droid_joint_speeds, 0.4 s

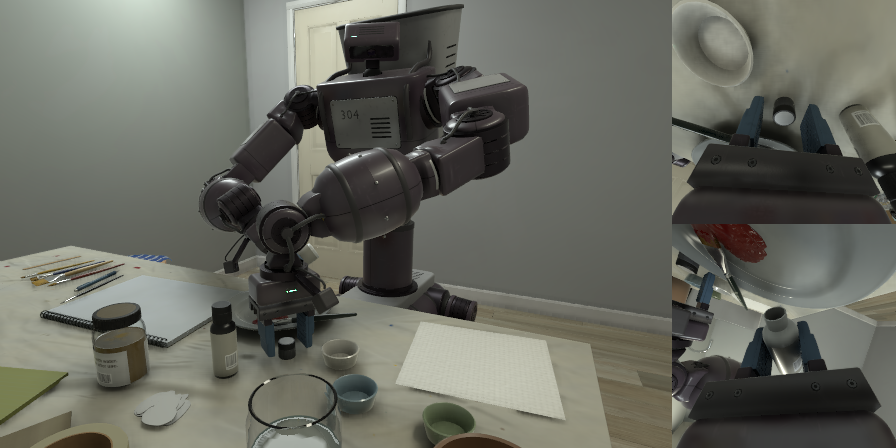R joints 54 29 -46 95 78 -56 -76, 588 63 83, -2 78 -62, -81 -38 -44, 33. L joints 79 39 -75 64 78 -72 -78, 744 167 26, 1 0 -100, 87 -50 0, 47. Torso joints 185. Camera 1169 529 318, -83 -53 -20, -54 84 -1

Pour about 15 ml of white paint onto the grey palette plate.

[-0.04, -0.02, 0.07, -0.07, 0.21, -0.01, -0.11, 0.74, 0.11, 0.15, 0.08, 0.24, 0.05, -0.19, 0.10, 0.38, 0.000]
